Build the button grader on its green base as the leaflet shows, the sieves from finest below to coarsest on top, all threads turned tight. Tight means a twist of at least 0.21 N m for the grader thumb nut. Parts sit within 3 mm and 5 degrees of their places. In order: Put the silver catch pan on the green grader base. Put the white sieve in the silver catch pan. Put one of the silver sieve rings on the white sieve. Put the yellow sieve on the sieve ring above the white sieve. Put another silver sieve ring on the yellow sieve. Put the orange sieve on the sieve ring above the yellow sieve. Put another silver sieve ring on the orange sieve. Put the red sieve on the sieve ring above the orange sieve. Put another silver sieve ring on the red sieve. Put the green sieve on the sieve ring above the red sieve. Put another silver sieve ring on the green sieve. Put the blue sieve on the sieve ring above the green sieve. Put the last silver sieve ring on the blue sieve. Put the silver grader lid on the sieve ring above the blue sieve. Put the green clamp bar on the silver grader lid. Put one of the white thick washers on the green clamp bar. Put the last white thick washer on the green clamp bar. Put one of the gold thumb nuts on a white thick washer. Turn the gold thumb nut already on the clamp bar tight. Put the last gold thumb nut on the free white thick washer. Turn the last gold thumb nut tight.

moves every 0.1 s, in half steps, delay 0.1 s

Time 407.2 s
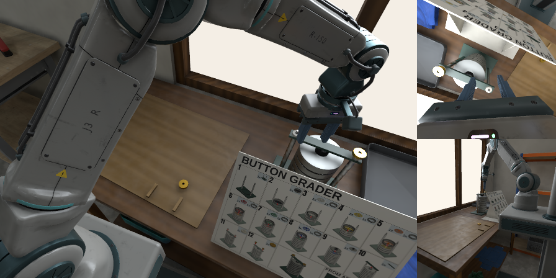C551 R562617345500600500401500490049e484524321

R441496504499460502500
R443496505500460500500
R443498505500460500500
R442500502500460500500
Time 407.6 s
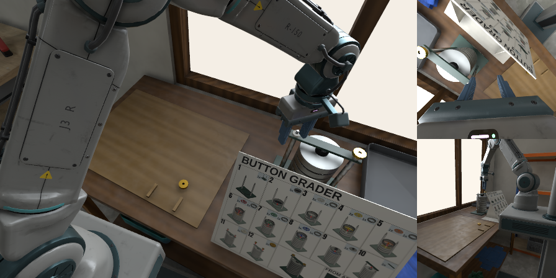C551 R550616346500600500407500462049e477518317

R441500504499460502500
R442500502499460502500
R443500505500460500500
R443502505500460500500
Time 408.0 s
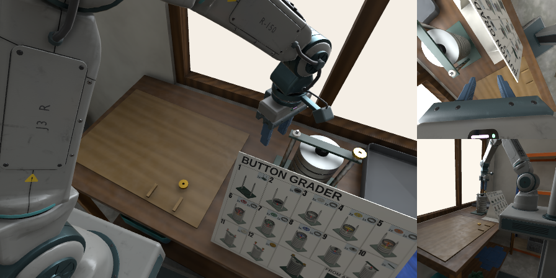C551 R538616346500600500422500437049e471513313

R441502504500460500500
R441502504499460502500
R441504504499460502503
R443504505500460500500
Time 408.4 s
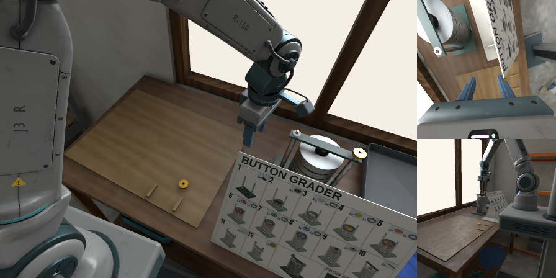C551 R526617347500600500443500418049e465508309

R443504505500460500500
R441504504500460500500
R441506504500460500500
R444504503500460500500
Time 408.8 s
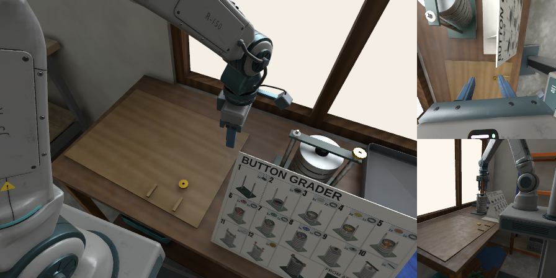C551 R515618348500600500468500405052e460506305

R444504503499460502500
R441504504499460502500
R441506504499460502500
R443506505500460500500
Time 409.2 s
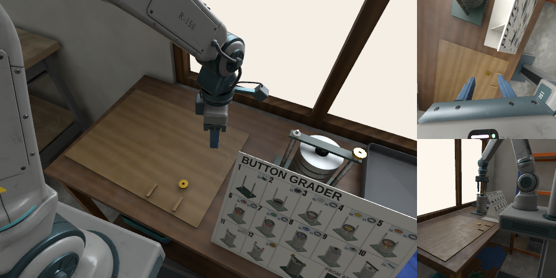C551 R503619348500600500496500400052e456503301

R441506504500460500500
R441504504500460500500
R441508504500460500503
R443516505502460501500
